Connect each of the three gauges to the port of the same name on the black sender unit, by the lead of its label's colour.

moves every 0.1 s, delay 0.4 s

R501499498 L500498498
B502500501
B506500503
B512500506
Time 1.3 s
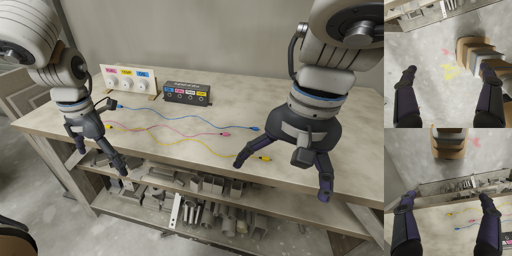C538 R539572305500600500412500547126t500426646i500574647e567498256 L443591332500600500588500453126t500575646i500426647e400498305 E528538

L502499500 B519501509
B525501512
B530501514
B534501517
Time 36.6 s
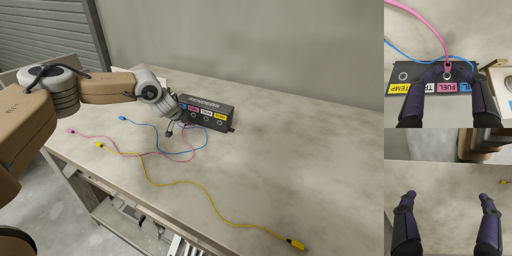C538 R622572257500600500412500547126t500426646i500574647e618497203 L495614405527575561408500540009t500512645i500486646e428546338 E528538

L502498505
L502498504
L502498503
L501499503
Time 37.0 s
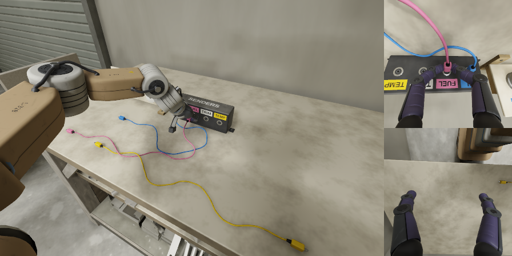C538 R622572257500600500412500547126t500426646i500574647e618497203 L497612409524575562407500537009t500512645i500486646e433545339 E528538

L501499503
L502499504t500485493i500525487
L503499504t500482491i500530483
L503499505t500479489i500534480
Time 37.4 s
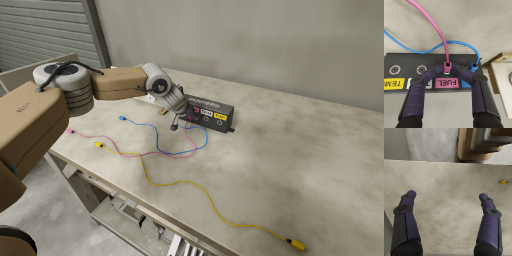C538 R622572257500600500412500547126t500426646i500574647e618497203 L498612411524575562407500537009t500512645i500486646e435545339 E528538

L503499506t500476486i500537476
L504498507t500473484i500541472
L504498507t500471482i500544468
L503499506
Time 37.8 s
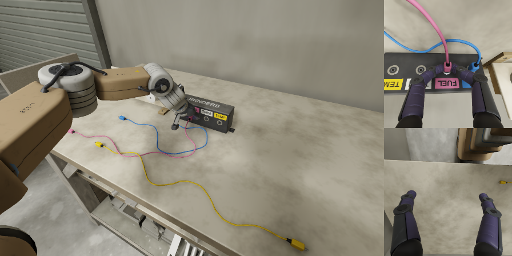C538 R622572258500600500412500547126t500426646i500574647e618497204 L499613413524575561407500537009t500512645i500486646e437546340 E528538

hold
Lt500471482
hold
hold
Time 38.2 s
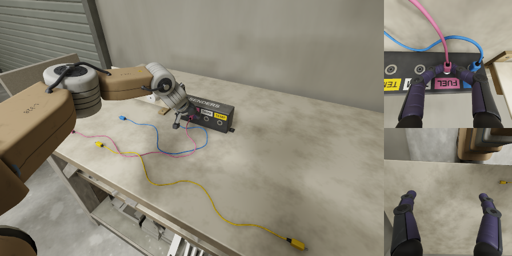C538 R623572258500600500412500547126t500426646i500574647e618497204 L499613415524575561407499537008t500511644i500487645e440546340 E528538

L503498505
L504498506
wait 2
L501498501
L499498497
L499498496
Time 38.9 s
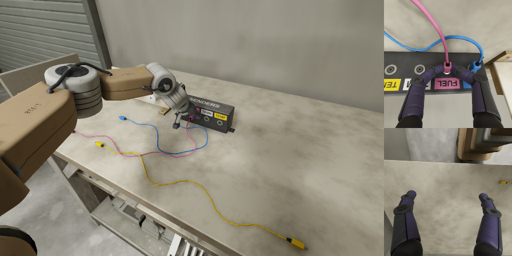C538 R623572258500600500412500547126t500426646i500574647e619497205 L500613415524576561407499537008t500511644i500487645e441546340 E528538

hold
L499498497
hold
Lt500477487i500535479
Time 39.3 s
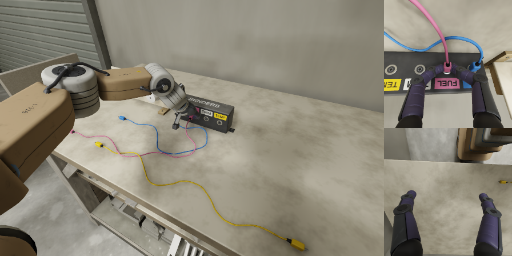C538 R623572258500600500412500547126t500426646i500574647e618497204 L499613414524575562407500537008t500511644i500487645e439546339 E528538

Lt500492497i500513495
Lt500501500i500499500
Lt500503500i500497500
Lt500504500i500496500
Lt500512500i500490500
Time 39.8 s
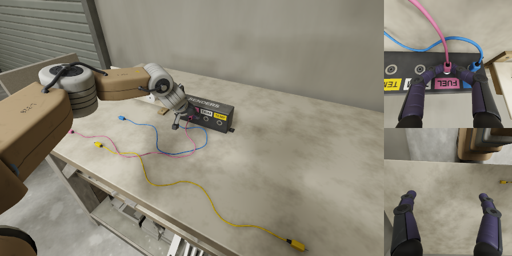C538 R622572257500600500412500547126t500426646i500574647e618497203 L499613413524575562407500537008t500511644i500487646e437546339 E528538

Lt500512501
Lt500508501
hold
hold
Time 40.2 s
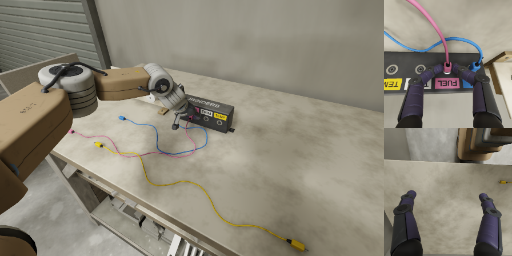C538 R622572257500600500412500547126t500426646i500574647e618497203 L499613413524575562407500537017t500516645i500483646e437546339 E528538

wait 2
L499497498
L497491493500502500500
L496483486500505500500e487489500
L498477476500508500500e482484499
L503474468499511500500
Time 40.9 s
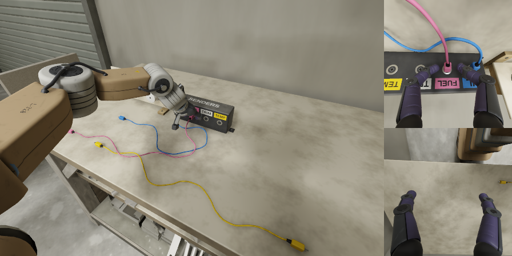C538 R622572257500600500412500547126t500426646i500574647e618497203 L499613413524575562407500537035t500526646i500474646e437546339 E528538

L513476463499513500500
L522482461500514500500
L528487461500513500500
L532491461499513500500
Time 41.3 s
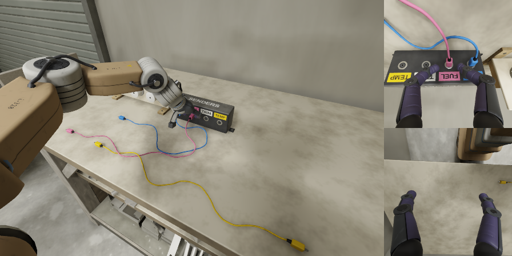C538 R622572257500600500412500547126t500426646i500574647e618497203 L498607407528575560410500543035t500526646i500474646e431542338 E528538

L535495463499513500500
L535497463500513500500e517497501
L534499463500513500500e519497501
L533499462499514500500e520499501
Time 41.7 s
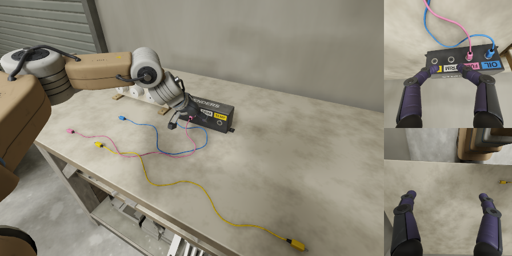C538 R622572258500600500412500547126t500426646i500574647e618497203 L507599391540575554420500560035t500526646i500474646e428538338 E528538

L532499461499514499500e520501501
L531499459500514499500e519501500
L529499457500515500500e518500499
L526499457500515500500
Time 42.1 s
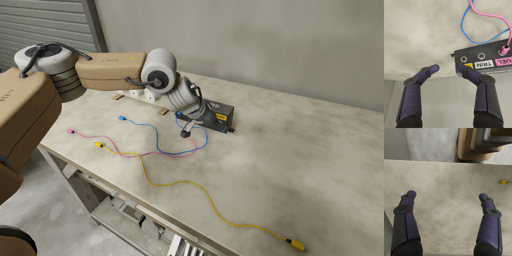C538 R622572258500600500412500547126t500426646i500574647e618497203 L523598375549575545433499574035t500526646i500474646e435536339 E528538

L523499456500515500500
L521499455500515499500
L519499454499514499500
L517499453499514500500
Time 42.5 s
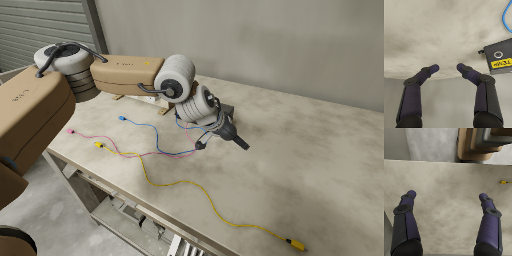C538 R622572257500600500412500547126t500426646i500574647e618497203 L537598358557575533450500587035t500526646i500474646e443536339 E528538

L515500452500514500500
L514500451500514500500e521499495
L512502451500514500500e519501495
L511505451500514499500e521503494
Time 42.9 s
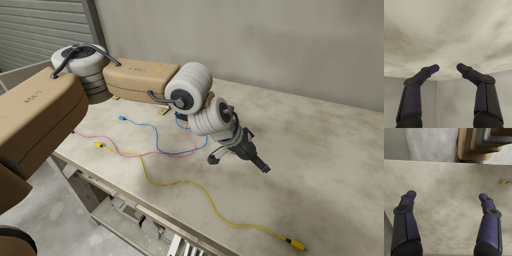C538 R622572258500600500412500547126t500426646i500574647e618497203 L546598340563575521468500595035t500526646i500474646e450537338 E528538

L510510455499515499500e518509495
L508514461499515500500e516515496
L505516471500513500500e510515496
L502518482500511500500
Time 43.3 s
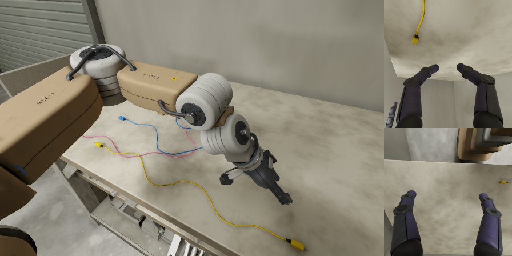C538 R622573258500600500412500547126t500426646i500574647e618498203 L554600317566575506491500600035t500526646i500474646e459537336 E528538

L500515491500508499500
L499512495500506499500
L499507499
hold
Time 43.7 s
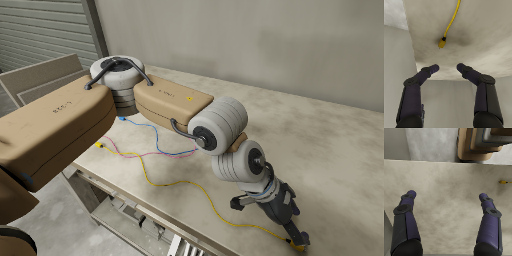C538 R622572258500600500412500547126t500426646i500574647e618497204 L558605300566575492512500599035t500526646i500474646e466541334 E528538

hold
hold
hold
hold
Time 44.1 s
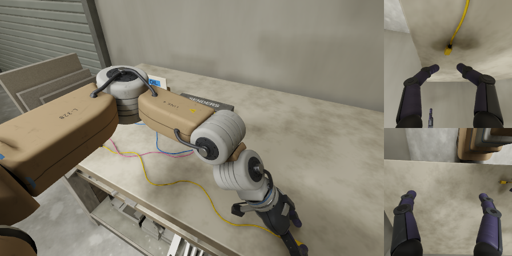C538 R622572258500600500412500547126t500426646i500574647e618497203 L559611297565574486521500598035t500526646i500474646e467546334 E528538

hold
L497499500
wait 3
L501509499
L503518499
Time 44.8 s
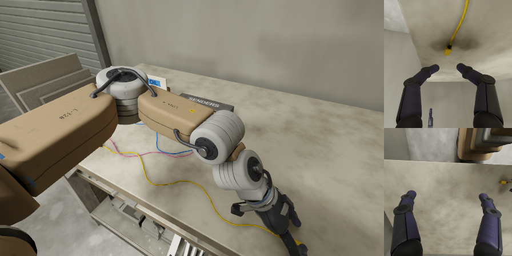C538 R622572258500600500412500547126t500426646i500574647e618497203 L558611297565574486521500598035t500526646i500474646e466546334 E528538

L503520499
L501516499
L500514499500500500500
L499511499
L499506499
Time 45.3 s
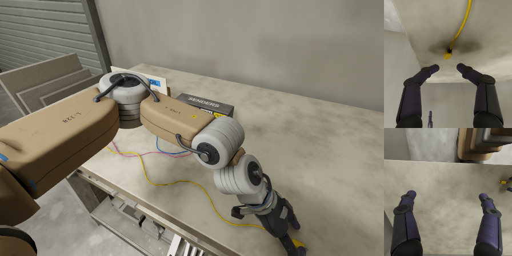C538 R622572258500600500412500547126t500426646i500574647e618497203 L559614297565575486521500598035t500526646i500474646e467549334 E528538

L498501499
hold
hold
Lt500495500i500504500
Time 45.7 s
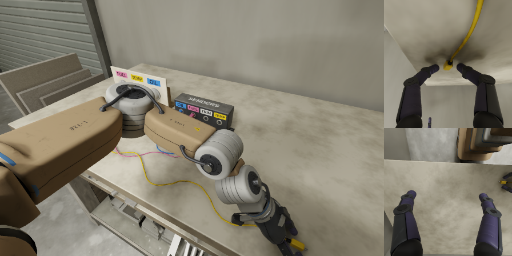C538 R622572258500600500412500547126t500426646i500574647e618497203 L560621297565575486521500598035t500526646i500474646e468554333 E528538

hold
Lt500495500i500504500
L498500499t500494500i500504500
Li500504500
Lt500494499i500504500
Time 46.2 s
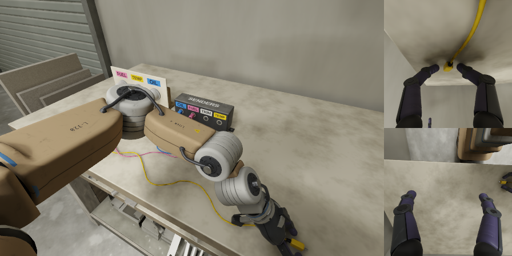C538 R622572258500600500412500547126t500426646i500574647e618497203 L560622297565574486521500598034t500526646i500475646e468554333 E528538

Lt500494499i500504500
Lt500494499i500504500
Lt500495500i500504500
Lt500495500i500504500
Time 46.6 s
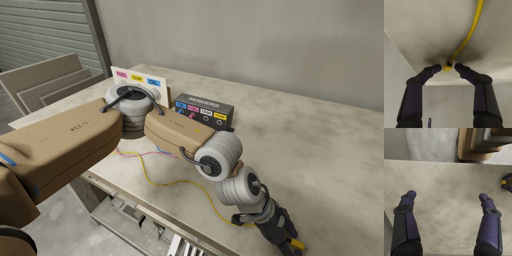C538 R622572258500600500412500547126t500426646i500574647e618497203 L560622297565574487521500598025t500521647i500480646e468554333 E528538

Lt500495500i500505500
Lt500493497i500509497
Lt500481490i500527486
Lt500470482i500541472
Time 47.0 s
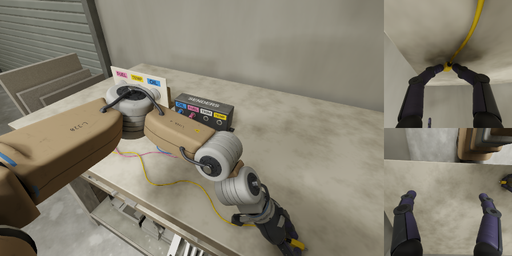C538 R622572258500600500412500547126t500426646i500574647e618497203 L560622297565574487521500598015t500516646i500484646e468554333 E528538

Lt500469480i500544467
Lt500470481i500544467
hold
Lt500471482
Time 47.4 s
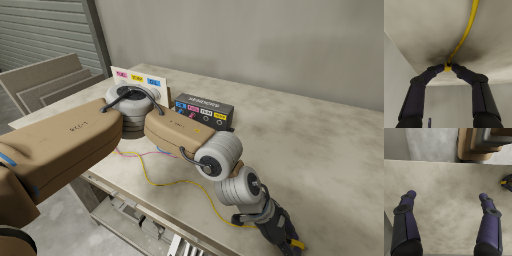C538 R622572258500600500412500547126t500426646i500574647e618497203 L560622297565574486521500598010t500513645i500486646e468554333 E528538

hold
hold
L498488501500497500500
L498477503500494500500
L497469510500490500500t500476487i500539474
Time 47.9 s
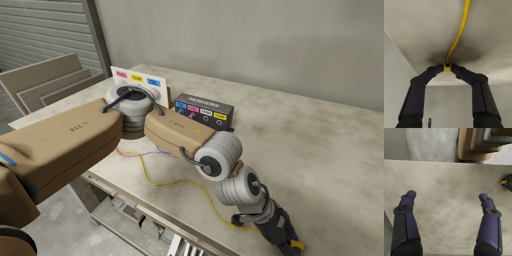C538 R622572258500600500412500547126t500426646i500574647e618497204 L560622297565575486521500598008t500511644i500487646e468554333 E528538

L496466520500486500500t500481491i500532481
L493472532500484500500t500486494i500526487e492476503
L490479542501482500500t500487495i500525488
L488488548500482500500i500523489
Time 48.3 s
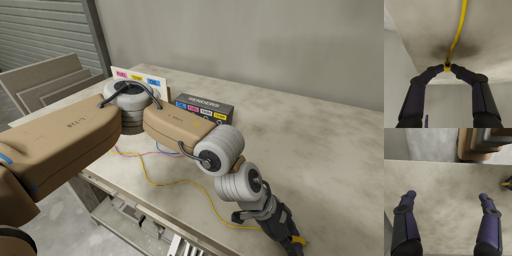C538 R622572258500600500412500547126t500426646i500574647e618497203 L560618298566575489516500599008t500511644i500487646e468552333 E528538

L487494550500482500500
L485498550500482500500
L483499550501481500500
L480500548501481500500
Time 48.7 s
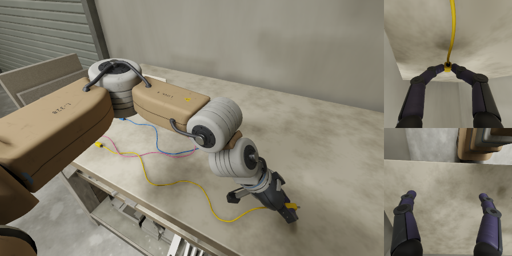C538 R622572258500600500412500547126t500426646i500574647e618497204 L557606314566575507490500599009t500513645i500487646e464542335 E528538

L477499546500480500500
L474500543500481500500e488496503
L471499544501481500500
L469499542501481500500
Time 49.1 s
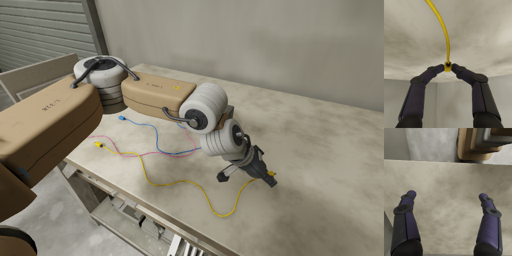C538 R622572258500600500412500547126t500426646i500574647e618497203 L550606337562575524463500593009t500513645i500487646e457542337 E528538

L467500541500482500500
L466501541500482500500
L467502541500482501500
L472505540500483501500
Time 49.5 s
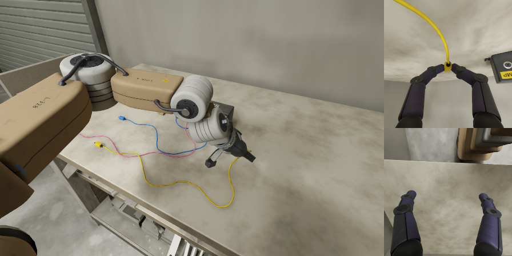C538 R622572257500600500412500547126t500426646i500574647e618497203 L539606356553575541438500579009t500513645i500487646e451541338 E528538

L477508539500483500500
L487511532501485500500t500484493i500525487e512505499
L494512527501487500500t500481491i500530483
L500509518501491500500t500478488i500534479
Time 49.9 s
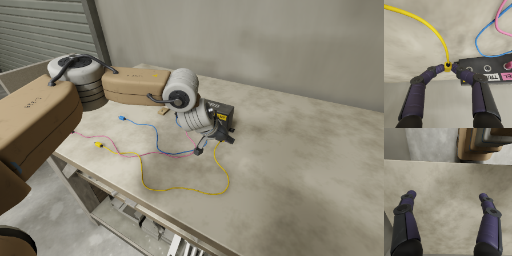C538 R622572257500600500412500547126t500426646i500574647e618497203 L525608375539575553420500559009t500513645i500487646e444542339 E528538

L503506510500495500500t500475486i500538475
L502503504t500476487i500537476
L500500501501499500500t500482491i500530483
Lt500487495i500523489
